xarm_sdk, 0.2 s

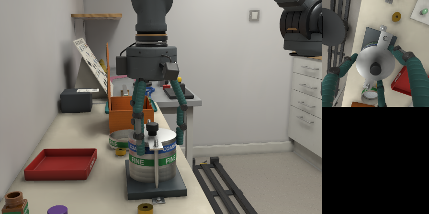R 597 59 86, 0 1 -100, 50 87 1, 98. Camera 663 745 325, -12 -97 -23, -99 12 -1
arm.set_servo_cartesian([597.3, 58.8, 86.3, 179.4, -0.1, 150.0])
arm.set_gripper_position(651)

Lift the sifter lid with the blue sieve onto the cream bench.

arm.set_servo_cartesian([597.9, 59.2, 100.3, 179.4, -0.1, 149.8])
arm.set_gripper_position(605)
